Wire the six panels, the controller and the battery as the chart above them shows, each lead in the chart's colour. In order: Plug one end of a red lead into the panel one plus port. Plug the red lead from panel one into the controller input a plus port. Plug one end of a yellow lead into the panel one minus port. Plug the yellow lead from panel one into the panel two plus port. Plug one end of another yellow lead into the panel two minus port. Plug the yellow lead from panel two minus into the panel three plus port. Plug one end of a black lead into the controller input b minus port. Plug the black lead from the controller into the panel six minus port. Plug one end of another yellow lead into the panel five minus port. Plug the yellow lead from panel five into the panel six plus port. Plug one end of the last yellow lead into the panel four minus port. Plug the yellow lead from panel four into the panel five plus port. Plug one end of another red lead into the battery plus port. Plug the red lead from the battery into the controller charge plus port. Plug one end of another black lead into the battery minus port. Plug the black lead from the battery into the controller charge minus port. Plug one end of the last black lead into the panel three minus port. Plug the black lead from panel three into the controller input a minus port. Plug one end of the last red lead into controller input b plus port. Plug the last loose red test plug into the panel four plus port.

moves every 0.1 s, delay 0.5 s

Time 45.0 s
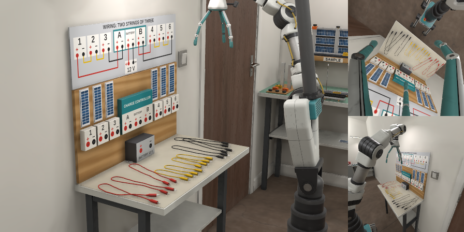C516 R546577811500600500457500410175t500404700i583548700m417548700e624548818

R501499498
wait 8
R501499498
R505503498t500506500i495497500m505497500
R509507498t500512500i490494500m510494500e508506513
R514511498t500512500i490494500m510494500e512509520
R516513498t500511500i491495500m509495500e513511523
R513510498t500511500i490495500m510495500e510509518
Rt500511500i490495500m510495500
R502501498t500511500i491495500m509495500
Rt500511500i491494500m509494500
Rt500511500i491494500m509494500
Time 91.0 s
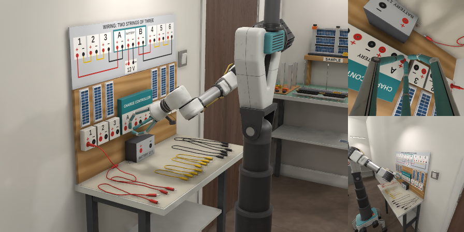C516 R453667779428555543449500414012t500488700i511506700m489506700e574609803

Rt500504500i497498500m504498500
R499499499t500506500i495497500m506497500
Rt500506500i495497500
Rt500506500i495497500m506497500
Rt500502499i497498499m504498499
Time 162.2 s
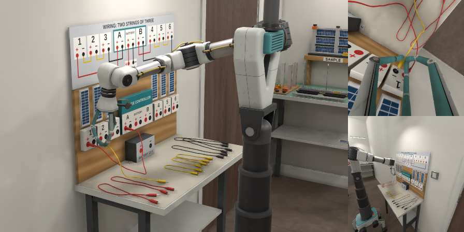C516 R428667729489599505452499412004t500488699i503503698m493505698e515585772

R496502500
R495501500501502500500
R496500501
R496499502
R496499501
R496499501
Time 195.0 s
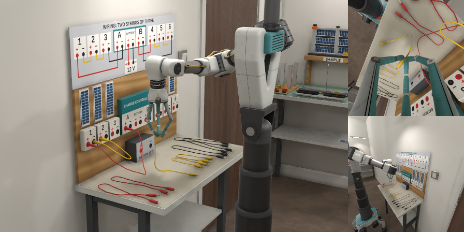C516 R481662746502600505409500541004t500488699i502503698m492505698e549598799

R463498497502456501500e482484492
R463502498502456501500e483484492
R463506500501456502500e486494490
R464510502501459502500e489500490
R467514504501465502500e490504489
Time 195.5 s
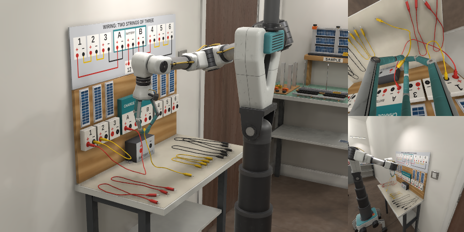C516 R465659744498600508403500477004t500488699i502503699m492505698e538591795

R472517505501474502500
R478518505
R486515504500494501500
R493508502
hold
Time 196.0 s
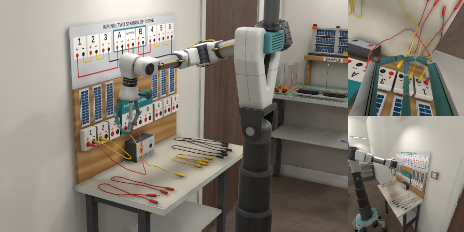C516 R448660744491599506436500423004t500488699i502503699m492505698e530586790

hold
hold
R500499499501500500500
hold
hold
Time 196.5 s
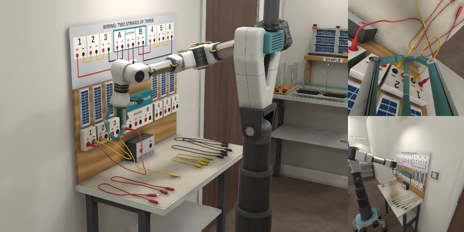C516 R439667746489599505455499410004t500488699i502503698m492505698e527588787

hold
R499499499500498500500
R498499500501497500500
R497499501501497500500
R496499501
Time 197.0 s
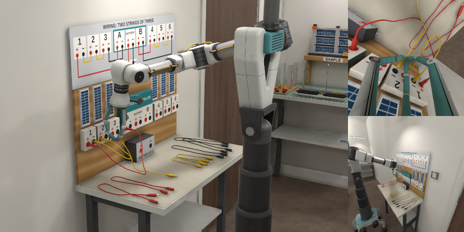C516 R439667746489599505456500410004t500488699i502503698m492505698e527588786

R496499502
R496499501
R496499501
R496499501
hold
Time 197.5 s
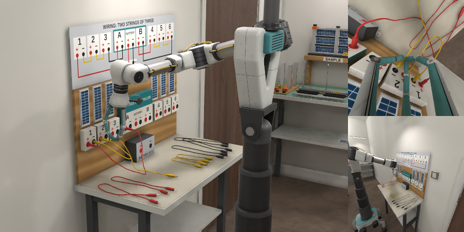C516 R438667747489599506458500409004t500488699i502503698m492505698e527588786

hold
Rt500507498i494495497m505496498
Ri492494497m506495498
Rt500508497i491493496m507495497
hold
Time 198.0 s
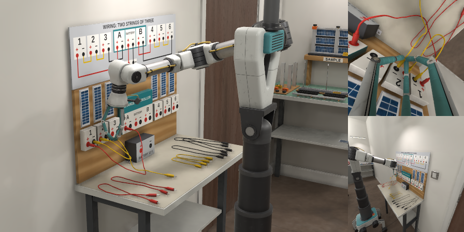C516 R436668748489599506458500409004t500488699i503503699m493506698e526588785

hold
R500498500502500505500t500513496i486490493m512491495
R500497500505500509500t500517494i480487490m518488492
R500497500506500512500t500518493i480487489m518488491
R498496500506500512500i479487489
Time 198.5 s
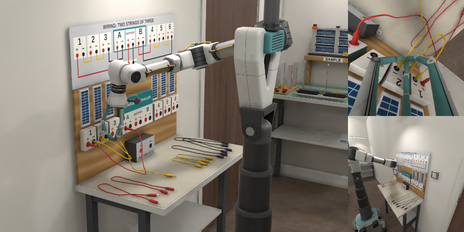C516 R436667748489599506458500409003t500488699i503503699m494505698e526588785

R496497501504500509500t500513495i482489491m514490493
R495497502503500506500t500513496m515489493
R498498500t500514495i480488490m516489492
R501498498501500502500
R501499498501500503500t500510497i486491493m512492494
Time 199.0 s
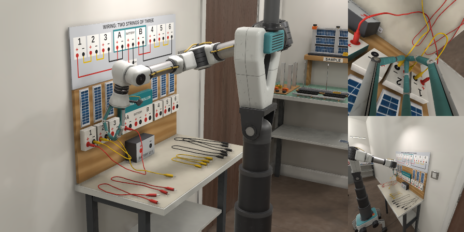C516 R436667748481598509458501409000t500491698i503502699m495505698e528589787

R502499498502500505500t500502500i499499498m502497499
R503500498505500510500t500496502i507503501m495501502
R504501497508500515500t500495502i508504501
R506503497511501523500t500494502m496502501
R507505497514502529500
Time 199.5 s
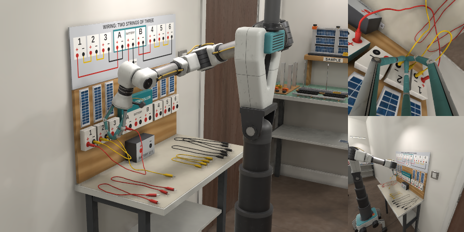C516 R435666748473596513458501409000t500492697i502502699m495505698e531590789

R509508496516503534500e526536500
R508507494518504536500t500501500
R507508494519504536500
R506509494519504536500
R506511495520504536500e508539473
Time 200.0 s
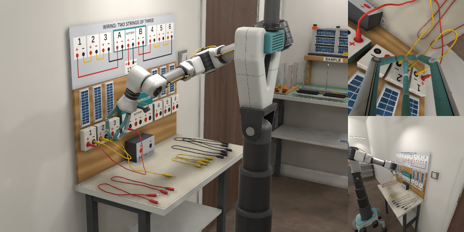C516 R435666749458588521457501409010t500488700i510506699m491505700e535594791

R505511495520503535500e502535469
R503509495517502530500e498528469
R502506496513502523500e497522473
R500502498508501514500
Rt500504500i497498500m502499500
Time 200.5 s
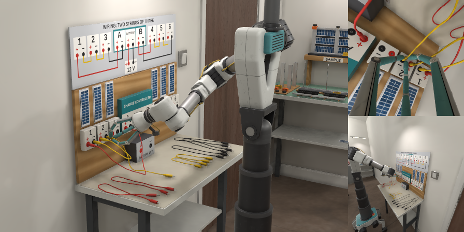C516 R435667749424550542452501412012t500488700i511507700m490506699e544611787

Rt500506500i495497500m504498500
Rt500506500
R500499499t500501499i500500499m504498500
Rm504497500
Rt500504499i496497499m501499500
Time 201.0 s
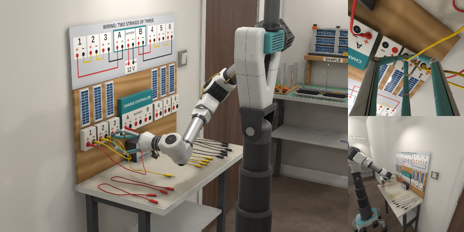C516 R436669749415506552448500415012t500488700i511506700m490506699e544623775

Rt500510497i488493496m508496496
Ri488493496
Rm508495496
R499498500i489492495m507496497
hold
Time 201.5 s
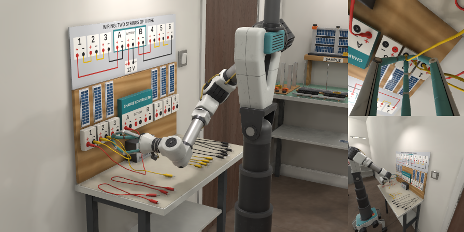C516 R436668749415504552448500415006t500491700i510506700m494504700e544623775

R497497501t500508497i489491495
R496497502
R494498503m507496497
R493498505
R491498507t500507498i490492496m506497498
R490498508
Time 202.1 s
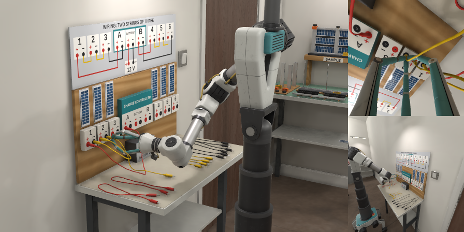C516 R436668749415504552448500415002t500493699i508506700m495503699e544623775

R489498509
R488498510
R488499510t500508498i490493497m507496498
R488499511
hold
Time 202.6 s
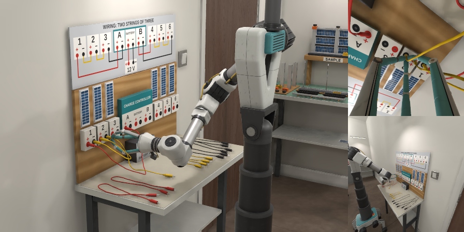C516 R435668749415504552448500415002t500493699i508506700m495503698e544623775

R488499511
hold
hold
R493500505
R498501499
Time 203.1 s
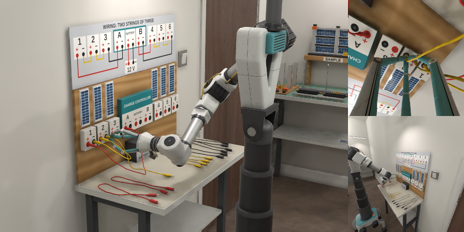C516 R434668750414504552448500414002t500493699i508506699m495503698e543622775

R500501497
R502501496t500506498i493494497m506497498
R503500496t500502499i498498499m502499499
R504500496t500500499i501500500m500501500
R506499495t500499500i501501500m499501500e500499501
R508497494500500499500t500499500i502501500m499501500
R510491493496500494500t500498500i503502500m498501500
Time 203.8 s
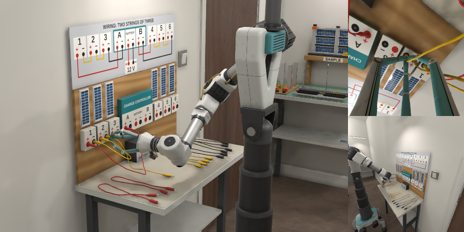C516 R434668750415504552448500415002t500493699i507506700m494503699e544623775

R512484493491500486500t500494500i505503500m495503500
R517478493485501476500t500493500i504501499m494503500e510480530
R522475493481500469500e509475533
R526476493479500464500m497502500e507473532
R527480494477501464500t500499500e503475525
